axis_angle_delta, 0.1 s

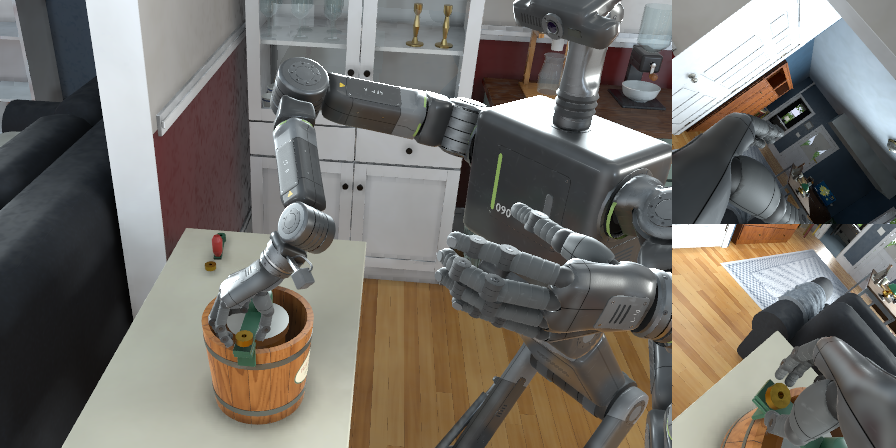R 529 -161 242, 1 -1 -100, 92 -39 1, 37, tips 15 21 124, 24 73 126, 6 73 126, -10 41 64, -22 39 59. L 504 303 679, 25 -96 16, -96 -27 -11, 96, tips 15 12 123, 21 -106 124, 4 -106 125, -13 -107 122, -28 -104 102. Base. Camera 897 631 964, -49 -71 -50, -83 55 4

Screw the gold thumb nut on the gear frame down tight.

right position: 0.0 -0.1 -0.1; rotation: 0.00 0.00 1.00 27.2; gripper: 3.8; thumb: 0.0 0.0 0.0; index: 0.0 0.0 0.0; middle: 0.0 0.0 0.0; ring: 0.0 -0.1 0.1; little: 0.0 0.0 0.0
left position: 0.0 0.0 0.0
base: 0.0 0.0 0.0
